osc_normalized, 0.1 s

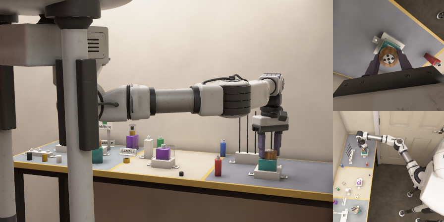R 869 -141 80, -1 0 -100, -92 39 1, 48. Base. Camera -406 -859 422, 73 67 -14, 68 -74 0

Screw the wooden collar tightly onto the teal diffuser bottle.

[0.000, 0.000, 0.000, 0.000, 0.000, 0.000, -0.12, 0.000, 0.000, 0.000]
